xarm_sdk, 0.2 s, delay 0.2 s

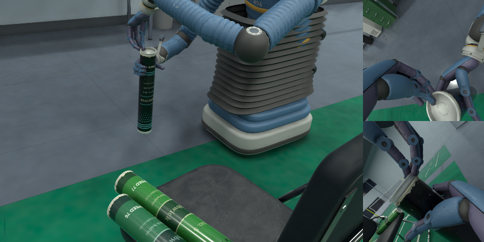R 686 -7 501, 17 98 7, 98 -17 -4, 63, tips 11 5 145, 23 85 141, 7 81 142, -9 87 137. L 714 -64 576, 2 27 -96, -44 86 23, 0, tips 15 -33 144, 23 -47 142, 5 -47 142, -11 -42 138. Camera 1385 1251 1080, -49 -71 -50, -84 53 7
right.set_servo_cartesian([686.4, -6.8, 500.8, -27.8, -85.6, -72.2])
right.set_gripper_position(463)
right.move_thumb(11.0, 4.6, 144.8)
right.move_index(23.1, 84.6, 141.1)
right.move_middle(7.4, 81.2, 141.7)
right.move_ring(-9.3, 86.6, 137.5)
left.set_servo_cartesian([713.6, -64.3, 576.4, 166.3, 8.2, -154.8])
left.set_gripper_position(0)
left.move_thumb(14.9, -32.6, 143.8)
left.move_index(23.3, -47.3, 142.2)
left.move_middle(5.3, -47.4, 142.5)
left.move_ring(-10.7, -41.9, 137.7)

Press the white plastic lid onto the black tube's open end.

right.set_servo_cartesian([686.5, -6.8, 500.9, -28.0, -85.7, -72.0])
right.set_gripper_position(353)
right.move_thumb(12.0, 12.6, 146.1)
right.move_index(22.4, 74.5, 140.3)
right.move_middle(7.7, 79.6, 141.5)
right.move_ring(-9.6, 85.6, 137.4)
left.set_servo_cartesian([713.6, -64.1, 576.4, 166.3, 8.2, -154.8])
left.set_gripper_position(108)
left.move_thumb(12.6, -21.0, 144.1)
left.move_index(22.3, -51.3, 142.2)
left.move_middle(4.3, -51.4, 142.5)
left.move_ring(-9.7, -45.9, 137.7)
